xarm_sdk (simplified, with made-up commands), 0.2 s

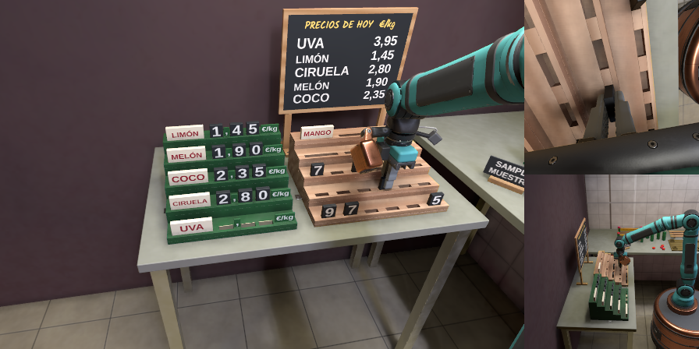R 599 137 21, -1 -1 -100, -91 -42 1, 10. Camera -169 280 526, 80 20 -57, 25 -97 2
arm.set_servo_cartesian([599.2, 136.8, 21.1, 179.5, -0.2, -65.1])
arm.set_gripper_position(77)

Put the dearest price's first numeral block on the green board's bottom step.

arm.set_servo_cartesian([596.1, 141.9, 42.7, 179.6, -0.3, -67.1])
arm.set_gripper_position(0)
